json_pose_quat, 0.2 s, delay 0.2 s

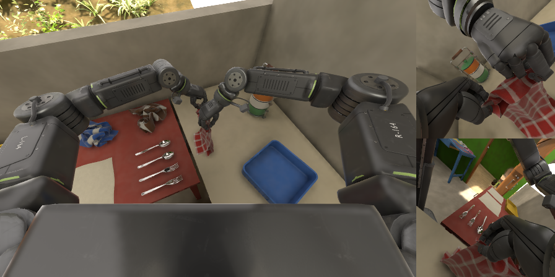R 437 -3 1022, -1 1 -100, -37 93 1, 2, tips 14 34 103, 19 49 104, 5 48 105, -8 36 47, -18 35 43. L 536 38 1022, 0 -1 -100, -38 93 -1, 0, tips 13 -35 102, 20 -48 104, 5 -47 104, -8 -36 47, -18 -35 43. Base. Head 0 60. Camera 122 0 1471, 50 0 -87, 0 -100 0
{"right": {"position": [0.437, -0.003, 1.022], "rotation": [0.004, 0.189, -0.982, -0.004], "gripper": 0.002, "thumb": [0.014, 0.034, 0.103], "index": [0.019, 0.049, 0.104], "middle": [0.005, 0.048, 0.105], "ring": [-0.008, 0.036, 0.047], "little": [-0.018, 0.035, 0.043]}, "left": {"position": [0.536, 0.038, 1.022], "rotation": [0.001, 0.192, -0.981, 0.003], "gripper": 0.000, "thumb": [0.013, -0.035, 0.102], "index": [0.020, -0.048, 0.104], "middle": [0.005, -0.047, 0.104], "ring": [-0.008, -0.036, 0.047], "little": [-0.018, -0.035, 0.043]}, "base": [0.000, 0.000, 0.000], "head": [0.000, 1.046]}

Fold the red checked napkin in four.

{"right": {"position": [0.451, -0.037, 0.996], "rotation": [0.004, 0.189, -0.982, -0.003], "gripper": 0.000, "thumb": [0.014, 0.045, 0.099], "index": [0.019, 0.045, 0.103], "middle": [0.005, 0.043, 0.102], "ring": [-0.008, 0.035, 0.047], "little": [-0.017, 0.034, 0.044]}, "left": {"position": [0.550, 0.004, 0.996], "rotation": [-0.001, 0.192, -0.981, 0.005], "thumb": [0.014, -0.043, 0.099], "index": [0.019, -0.044, 0.103], "middle": [0.005, -0.043, 0.102], "ring": [-0.009, -0.035, 0.047]}, "head": [0.002, 1.046]}
